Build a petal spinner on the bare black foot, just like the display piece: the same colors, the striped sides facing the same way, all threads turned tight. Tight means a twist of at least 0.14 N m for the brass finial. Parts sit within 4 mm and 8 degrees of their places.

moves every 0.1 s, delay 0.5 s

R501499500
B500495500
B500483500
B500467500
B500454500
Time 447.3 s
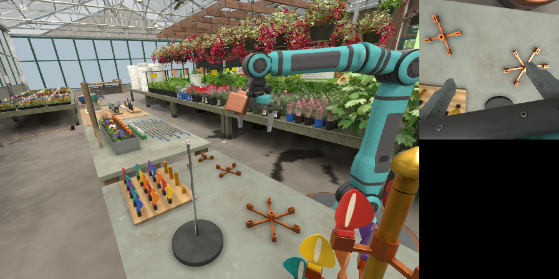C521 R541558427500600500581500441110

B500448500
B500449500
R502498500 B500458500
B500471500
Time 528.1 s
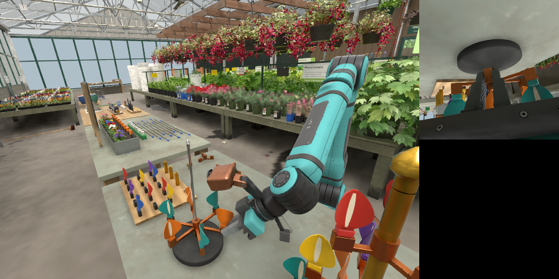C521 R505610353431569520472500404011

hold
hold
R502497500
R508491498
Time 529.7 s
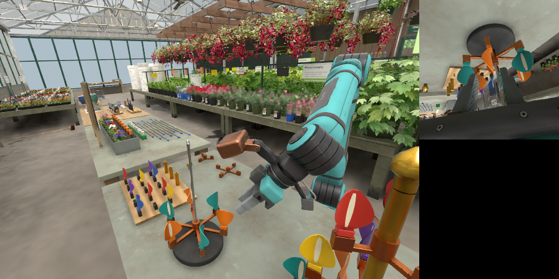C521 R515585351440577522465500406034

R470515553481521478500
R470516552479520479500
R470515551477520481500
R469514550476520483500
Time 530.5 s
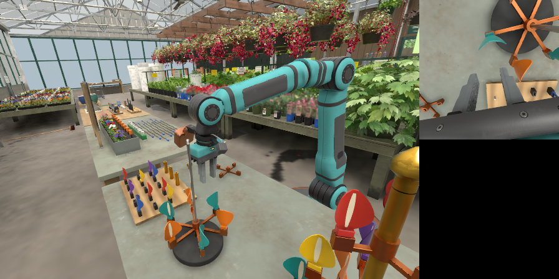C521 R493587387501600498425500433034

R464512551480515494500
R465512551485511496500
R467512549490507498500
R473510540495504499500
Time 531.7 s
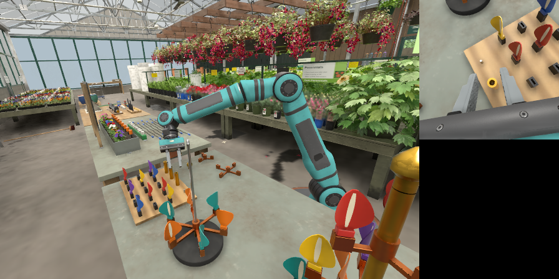C521 R457601434516576436403500476034

R502498500
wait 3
R501505501
R501512501
R501517501
R501518501
R501515501
R501511500
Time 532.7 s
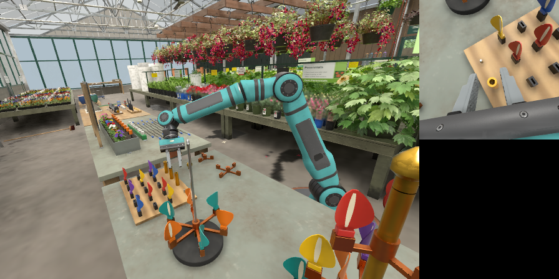C521 R457601434516576437403500476034

R501505500
R501501500500500500466
hold
hold
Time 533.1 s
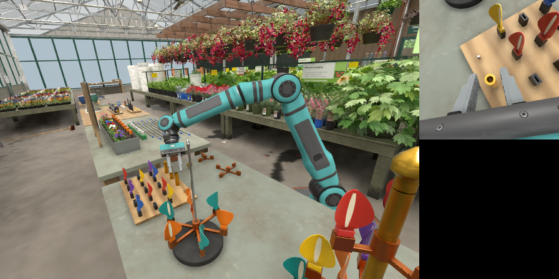C521 R457607434516576437403500476034

hold
R502497500
R502490500
R502481499
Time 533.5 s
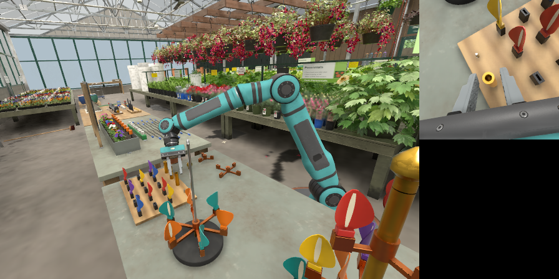C521 R457610434516576437403500476024

R502468496
R504457490
R508447478
R511443466
R514441458
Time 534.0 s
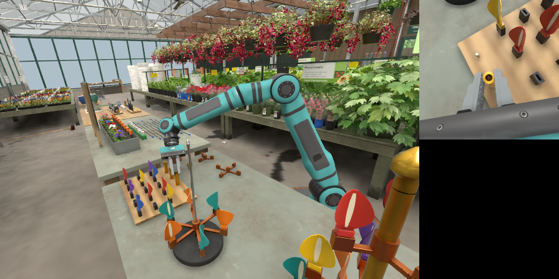C521 R457609434516576437403500476017

R515443455
R515444454
R515445454
R515445454
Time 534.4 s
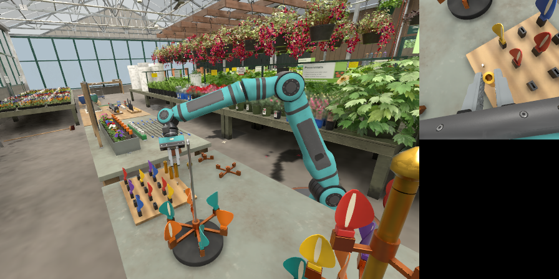C521 R458595430516576437403500476017

R515444453
R515445453
R515445453
R515445454
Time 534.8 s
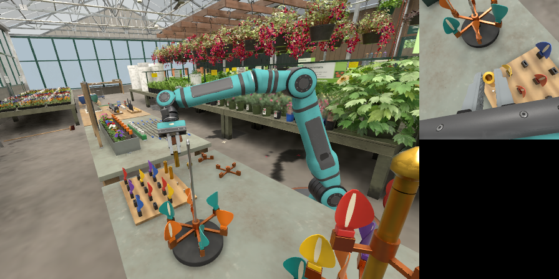C521 R464574414516576437403500476017

R515445454
R515446455
R515448457
R512458465
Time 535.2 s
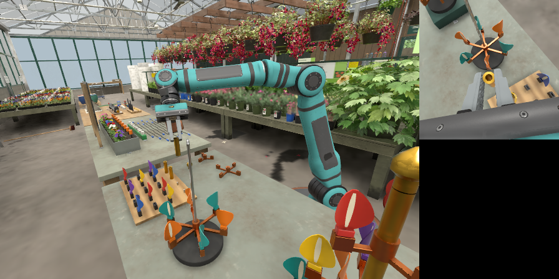C521 R470553396516576437403500476017

R509469474
R506482486
hold
hold
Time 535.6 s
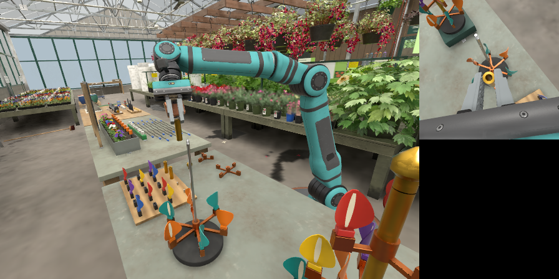C521 R476533379516576437403500476017

hold
hold
R505502492
R508505485
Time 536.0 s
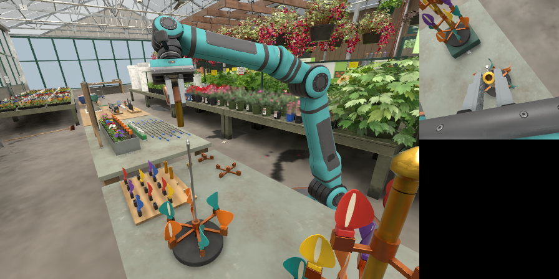C521 R479520368516576437403500476017

R511507479
R511506480
R510507484
R507508489
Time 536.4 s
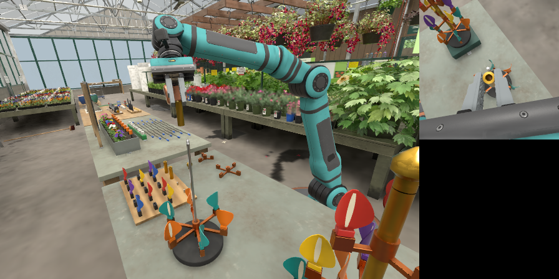C521 R480520368516576437403500476017

R504510495
R502512498
R501514500
R502518500
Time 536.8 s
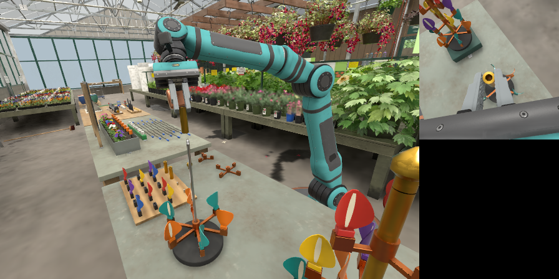C521 R483523360516576437403500476017

R502524501
R502533500
R501543501
R501550501
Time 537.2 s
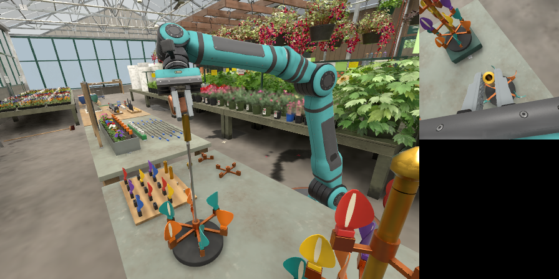C521 R484528358516576437403500476017

R501553501
R501554500
R501554500
R501554501
